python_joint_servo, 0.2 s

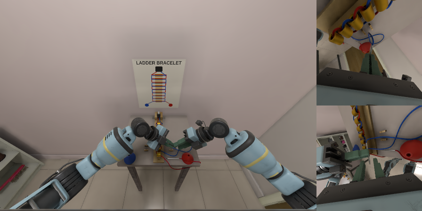R joints 45 39 -40 111 81 -73 46, 410 -100 127, 0 70 -71, -1 -71 -70, 24. L joints 52 15 -51 96 65 -71 97, 430 -67 105, 0 -71 -71, 67 -53 52, 3. Torso joints 487. Base. Head 0 40. Camera 137 0 620, 77 0 -64, 0 -100 0
right.servo_j([0.783, 0.682, -0.693, 1.944, 1.413, -1.276, 0.808])
right.gripper.move(0.024)
left.servo_j([0.908, 0.257, -0.894, 1.683, 1.131, -1.233, 1.686])
left.gripper.move(0.003)
torso.move(0.487)
base.move(0.000, 0.000, 0.000)
head.move(0.000, 0.699)

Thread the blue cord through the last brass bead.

right.servo_j([0.820, 0.666, -0.687, 1.881, 1.443, -1.298, 0.771])
left.servo_j([0.937, 0.279, -0.936, 1.684, 1.155, -1.200, 1.396])
left.gripper.move(0.000)
